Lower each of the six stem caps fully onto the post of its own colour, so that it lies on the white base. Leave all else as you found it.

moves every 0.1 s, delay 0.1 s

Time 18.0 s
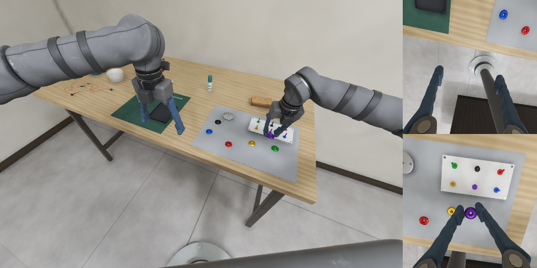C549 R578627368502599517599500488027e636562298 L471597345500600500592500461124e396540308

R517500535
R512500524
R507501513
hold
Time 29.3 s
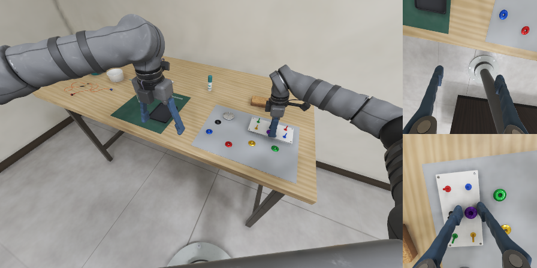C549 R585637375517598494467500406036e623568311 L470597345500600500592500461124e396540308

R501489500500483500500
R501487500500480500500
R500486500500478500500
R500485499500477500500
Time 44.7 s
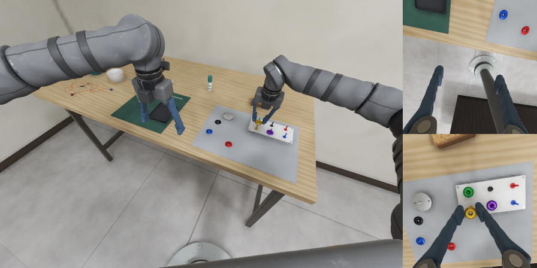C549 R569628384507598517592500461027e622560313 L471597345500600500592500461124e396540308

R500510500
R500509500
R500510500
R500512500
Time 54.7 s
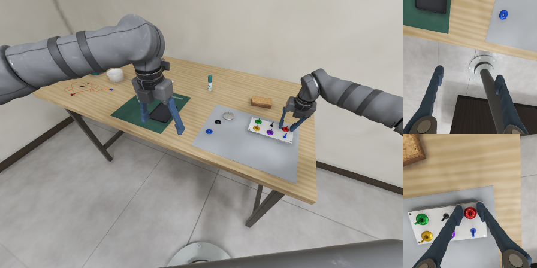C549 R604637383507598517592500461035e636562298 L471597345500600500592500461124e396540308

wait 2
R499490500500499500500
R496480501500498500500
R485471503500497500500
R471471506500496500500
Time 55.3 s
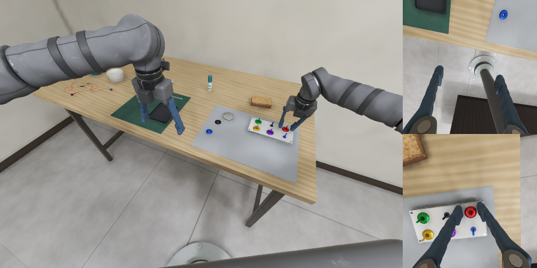C549 R603633383507598517593500462036e636560298 L470597345500600500592500461124e396540308

R455480509500495500500
R443489512500494500500
R436496513500494500500
R433499514500494500500
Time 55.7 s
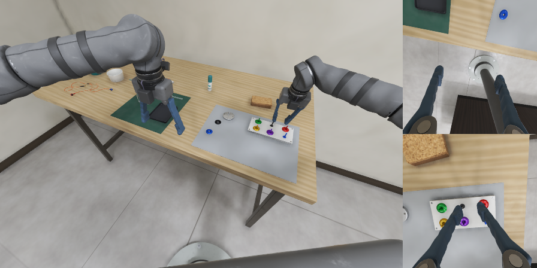C549 R589627386506598517595500468036e629559306 L471597345500600500592500461124e396540308

R432500513500494500500
R432500513500494500500
R433500514500494500500
R433500514500494500500e455504531
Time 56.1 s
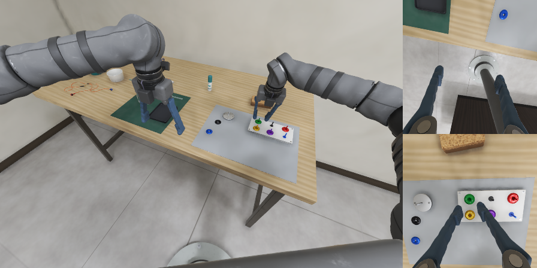C549 R566627390505598517597500474036e616559317 L471597345500600500592500461124e396540308

R433500514500494500500e453505529
R432500513500494500500
R432501513501494501500
R434504513501494501500
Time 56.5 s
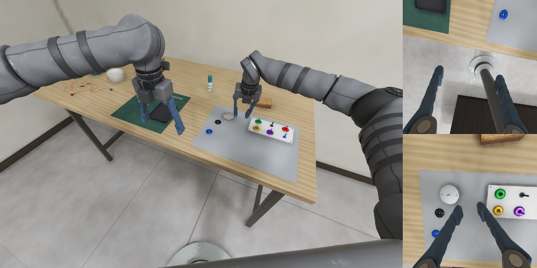C549 R544627395504598517598499481036e600560327 L471597345500600500592500461124e396540308

R444511511501495501500
R456519509500496500500
R472522505500497500500
R485520503
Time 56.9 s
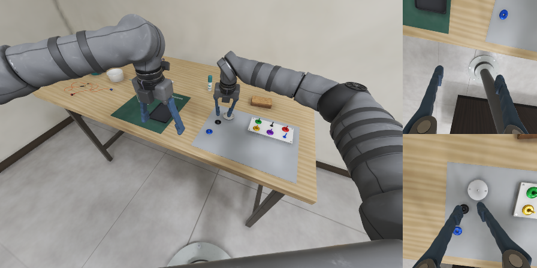C549 R525632398503598517599500486036e586563331 L471597345500600500592500461124e396540308

R494513501
R498507500501499500500
hold
hold
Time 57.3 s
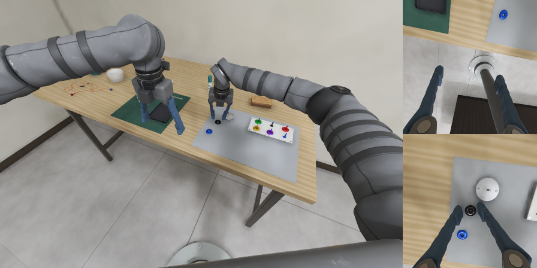C549 R524635398502598518599500488036e585565332 L470597345500600500592500461124e396540308

hold
R500505500500500500495
R500510500
R500513500
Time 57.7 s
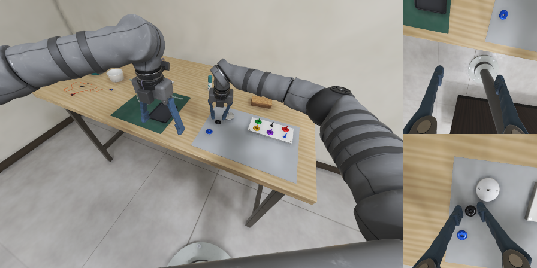C549 R524636398502598518599500488036e585565331 L471597345500600500592500461124e396540308

R500513500
R500511499
R500510499
R500508499
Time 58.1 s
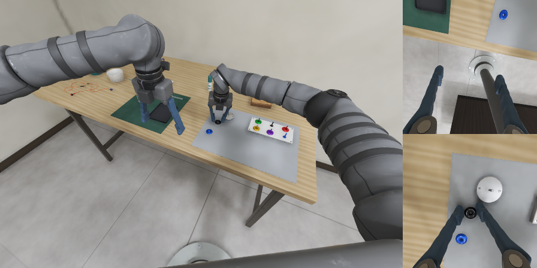C549 R524640398502598518599500488030e584567331 L471597345500600500592500461124e396540308

R500508499
hold
R500508499500500500494
hold
R500508499500500500494
hold
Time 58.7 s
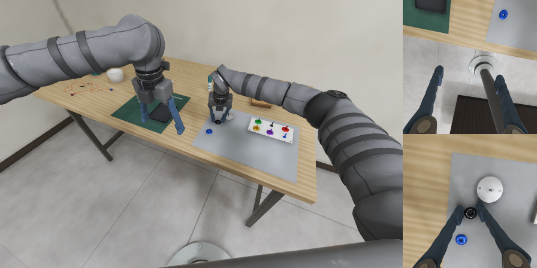C549 R524640398502598519599500488028e584567331 L471597345500600500592500461124e396540308

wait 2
R501508499499504500500
R501508499499512500500e496508499
R502508498499519500500
R502508498500523500500
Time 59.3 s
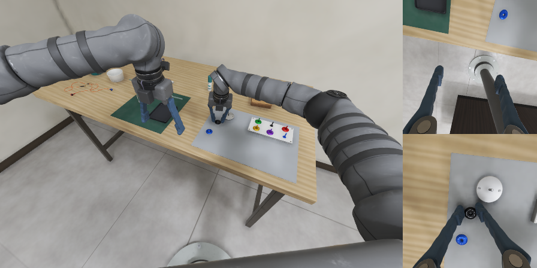C549 R524640398503598518598500482027e583568331 L470597345500600500592500461124e396540308

R502506498500521500500
R501501499
R501498499
R500495500
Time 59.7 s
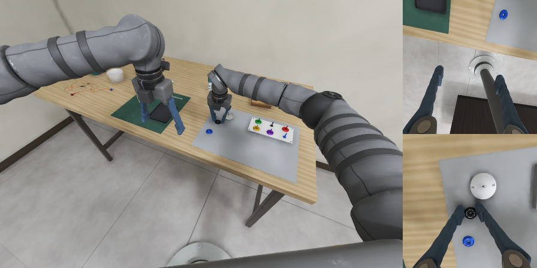C549 R524640398507598517592500462027e582568332 L471597345500600500592500461124e396540308

R500493500
hold
R500497500
hold
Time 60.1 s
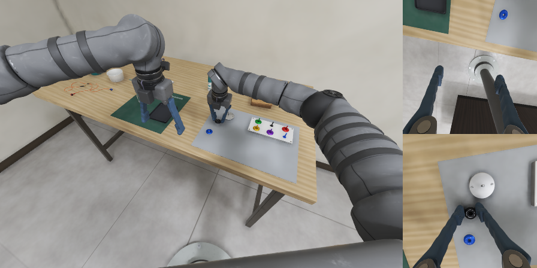C549 R524638398507598517592500461027e582567332 L471597345500600500592500461124e396540308

hold
R501491500
R504481499
R513470498
R523466497
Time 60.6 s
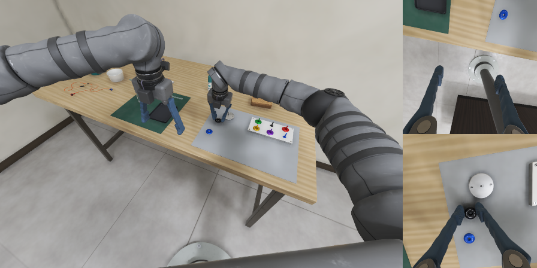C549 R526634398507598517592500461027e584564332 L470597345500600500592500461124e396540308

R537473495
R549483493e542492487
R557493492e547498483
R560498491e547501480
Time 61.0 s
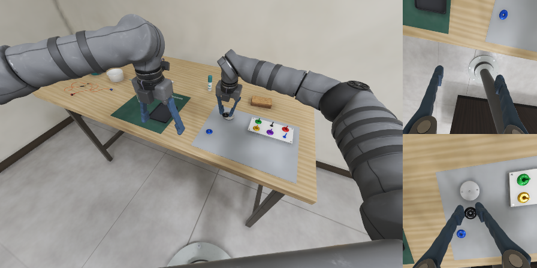C549 R537627397507598518592500461027e597560328 L471597345500600500592500461124e396540308

R560500491
R560500491
R561500491
R561500491
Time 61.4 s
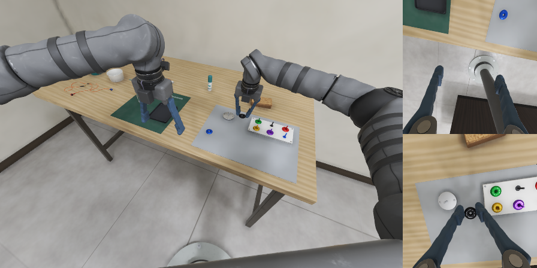C549 R557626394507598517592500461027e612560321 L471597345500600500592500461124e396540308

R560500491
R559500491
R553500492
R546500493
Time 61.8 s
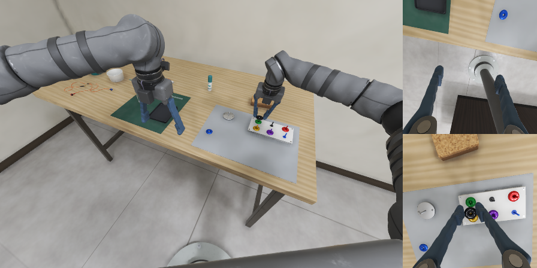C549 R577626391507598517592500461027e623559312 L471597345500600500592500461124e396540308

R535500495
R525500497
R514500498
hold
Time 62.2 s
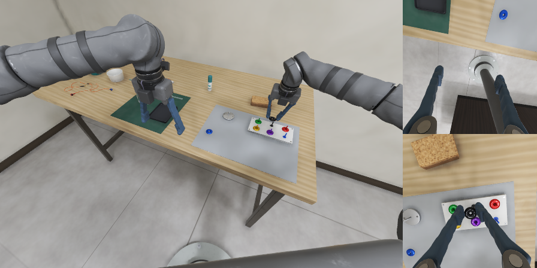C549 R588626389507598517592500461027e628559307 L470597345500600500592500461124e396540308

hold
hold
R500504500
R500509500
R500511500
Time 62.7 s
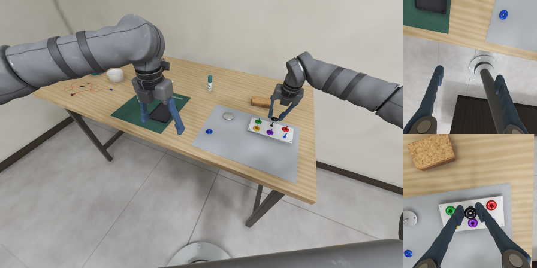C549 R589627389507598517592500461027e628559307 L470597345500600500592500461124e396540308

R500511500
R500510500
R500510500
R500510500
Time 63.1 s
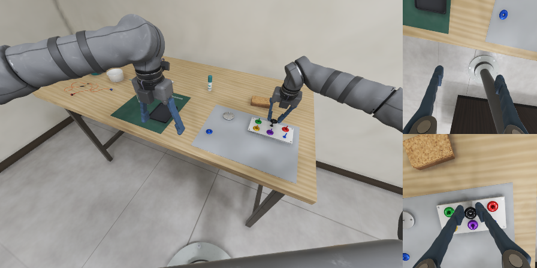C549 R589630389507598517592500461027e628560307 L471597345500600500592500461124e396540308

R500511500
R500512500
R500512500
R500511500
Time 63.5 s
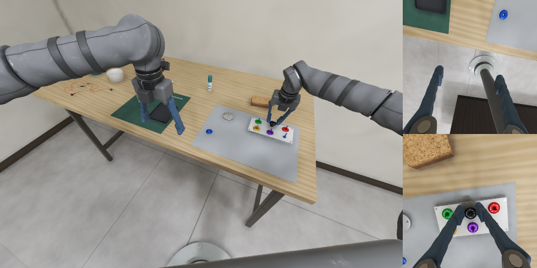C549 R589634389507598517592500461027e628562307 L471597345500600500592500461124e396540308

R499509500500500500510
R499506500500500500509
hold
hold
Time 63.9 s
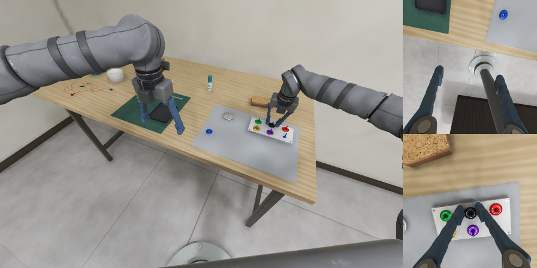C549 R589637389507598517592500461037e628563308 L470597345500600500592500461124e396540308

R501501500
R501501500500500500497
hold
hold
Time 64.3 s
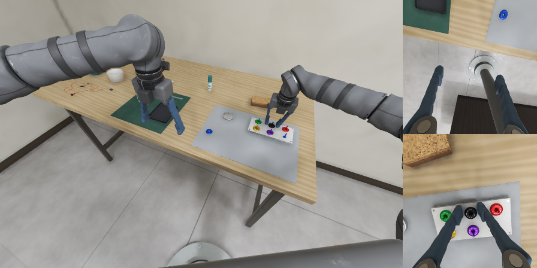C549 R589637389507598517592500461034e628563307 L470597345500600500592500461124e396540308

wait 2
R499491500500499500500
R496481500500498500500
R485472499500497500500
R473470498500496500500
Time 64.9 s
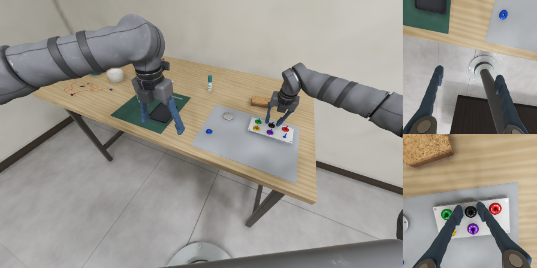C549 R588632389507598517593500463034e628561308 L470597345500600500592500461124e396540308

R457478497500495500500e486495514
R446488496500494500500
R438496494499494500500
R436500494500494500500
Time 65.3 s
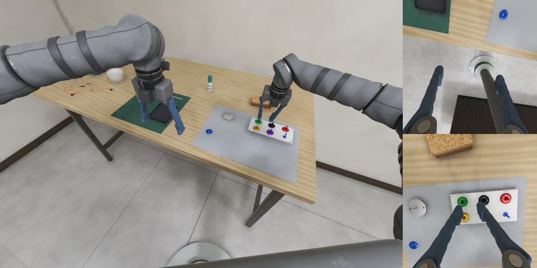C549 R572627388506598518595500468034e622560313 L470597345500600500592500461124e396540308

R435500494500494500500
R435500494500494500500
R434500494500494500500
R434500494500494500500
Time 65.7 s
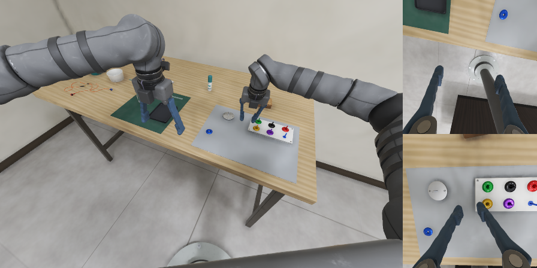C549 R551627386505598518597500475034e612560321 L470597345500600500592500461124e396540308

R434500494500494501500e459504522
R435500494500494501500e457505521
R435501494500494501500e455506519
R437504495500494500500
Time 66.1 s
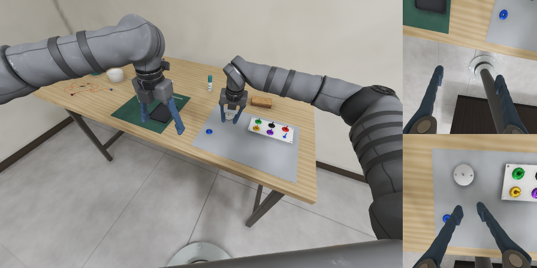C549 R529627384504598518598500481034e598561328 L471597345500600500592500461124e396540308

R446512495500495500500
R458519496500496500500
R474522497500497501500
R486519499
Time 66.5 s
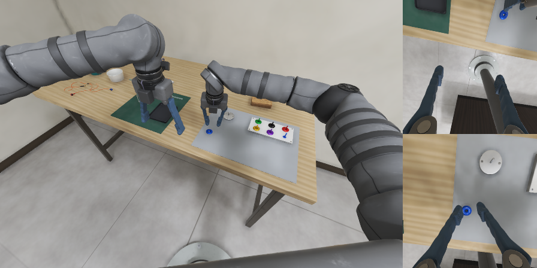C549 R513633382503598518599500487034e586564331 L471597345500600500592500461124e396540308

R494513499500498501500
R498506500
hold
hold
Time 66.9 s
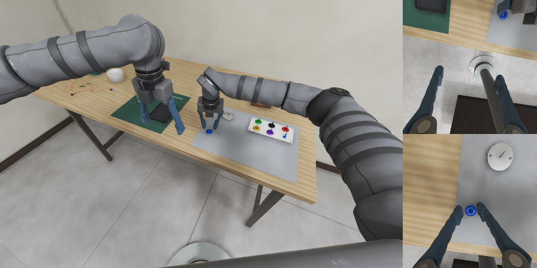C549 R512635382502598518599500488034e585566331 L471597345500600500592500461124e396540308

hold
R500505500500500500496
R500510499
R500514499
R499513500
